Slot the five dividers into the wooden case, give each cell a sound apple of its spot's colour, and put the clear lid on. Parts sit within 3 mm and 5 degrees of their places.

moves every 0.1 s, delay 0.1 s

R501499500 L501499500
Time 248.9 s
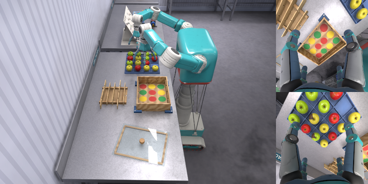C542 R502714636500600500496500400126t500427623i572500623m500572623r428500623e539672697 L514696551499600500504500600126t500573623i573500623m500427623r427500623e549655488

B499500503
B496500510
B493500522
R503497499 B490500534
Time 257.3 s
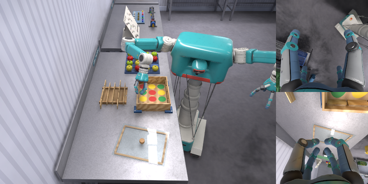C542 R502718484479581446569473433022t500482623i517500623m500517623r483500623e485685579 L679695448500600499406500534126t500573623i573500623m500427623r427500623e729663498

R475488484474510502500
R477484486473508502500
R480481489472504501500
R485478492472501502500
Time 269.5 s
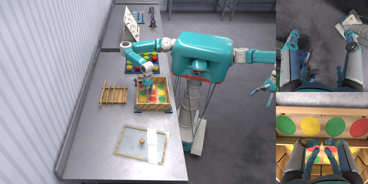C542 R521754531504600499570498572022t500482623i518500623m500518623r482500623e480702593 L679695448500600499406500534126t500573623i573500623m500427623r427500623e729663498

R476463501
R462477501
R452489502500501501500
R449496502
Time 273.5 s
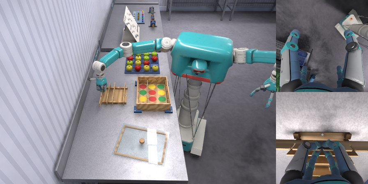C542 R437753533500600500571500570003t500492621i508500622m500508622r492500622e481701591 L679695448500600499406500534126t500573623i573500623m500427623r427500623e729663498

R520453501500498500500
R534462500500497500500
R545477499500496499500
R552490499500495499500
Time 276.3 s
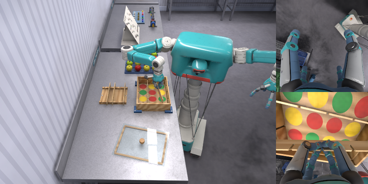C542 R539746531504600499557499582002t500493621i508500622m500508622r492500622e484702579 L679695448500600499406500534126t500573623i573500623m500427623r427500623e729663498

R500500500503512500500
R500501500501510500500
R500503501500506500500
R500506501
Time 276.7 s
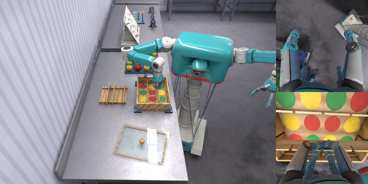C542 R539747531504600502569496572002t500493621i508500622m500508622r492500622e484702578 L679695448500600499406500534126t500573623i573500623m500427623r427500623e729663498

R501509501
R501513500
R500516500
R500517501t500524481i463501462m500463461r537501462
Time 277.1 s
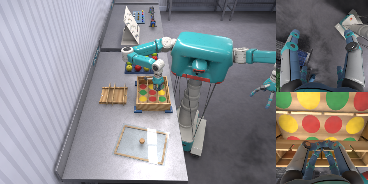C542 R539752531504600502570496572002t500493621i508500622m500508622r492500622e484705578 L679695448500600499406500534126t500573623i573500623m500427623r427500623e729663498

R500516501
R500514501
R500509500
R500505500
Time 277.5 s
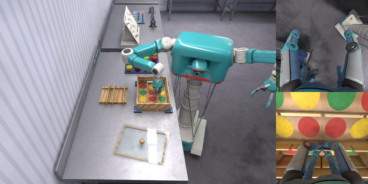C542 R539759531504600502570496572002t500493621i508500622m500508622r492500622e484709579 L679695448500600499406500534126t500573623i573500623m500427623r427500623e729663498

R500502501
hold
hold
hold
Rt500513492i477501484m500477483r523501484
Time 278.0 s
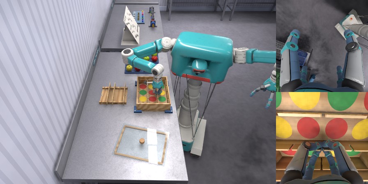C542 R539760531504600502570496572003t500492621i508500622m500508622r492500622e484710579 L679695448500600499406500534126t500573623i573500623m500427623r427500623e729663498

Rt500499500i499500500m500499500r501500500
Rt500499500i501500500m500501500r499500500
Rt500498500i503500500m500503500r497500500
Rt500497499i504500499m500503499r497500499
Rt500494500i507500500m500506500r493500500
Rt500492501i508500500m500507500r492500500
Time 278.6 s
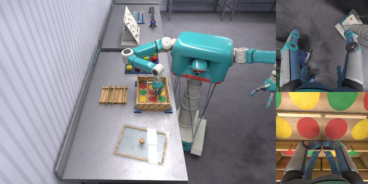C542 R539760531504600502570496572012t500488621i512500622m500513622r488500622e484710580 L679695448500600499406500534126t500573623i573500623m500427623r427500623e729663498

Ri505500501
Rt500497502m500503501r497500501
Rt500500501
R501491500
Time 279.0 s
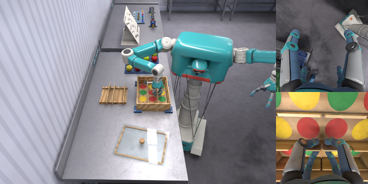C542 R539760531504600502570496572023t500482623i518500623m500518623r482500623e484710580 L679695448500600499406500534126t500573623i573500623m500427623r427500623e729663498

R501477501e499484497
R496465501e497477501
R488457501
R476462502500501500500
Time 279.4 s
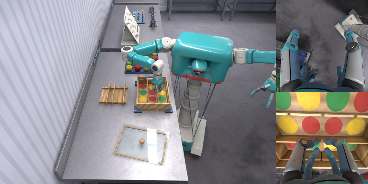C542 R538750531504600502570496572022t500483623i518500623m500518623r482500624e484704579 L679695448500600499406500534126t500573623i573500623m500427623r427500623e729663498

R462477503499501501500
R452490503
R449496502499500501500
R448498502
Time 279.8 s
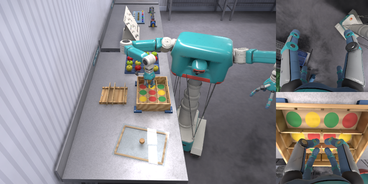C542 R520741532503600501570497571022t500483623i518500623m500518623r482500624e481696590 L679695448500600499406500534126t500573623i573500623m500427623r427500623e729663498

R449499502500501502500
R449499503500501502500
R449499503
R449501502499500501500
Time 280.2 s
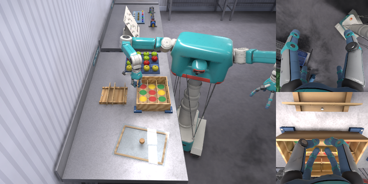C542 R498741532502600501571498570022t500483623i518500623m500518623r482500624e480692601 L679695448500600499406500534126t500573623i573500623m500427623r427500623e729663498

R449504502499500502500
R459511502
R476521502
R489521501
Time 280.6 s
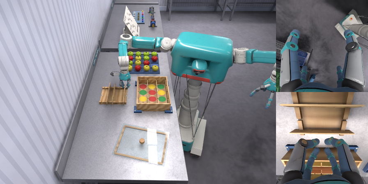C542 R478745533500600500571499570022t500483623i518500623m500518623r482500624e480692605 L679695448500600499406500534126t500573623i573500623m500427623r427500623e729663498

hold
R500501500
hold
hold
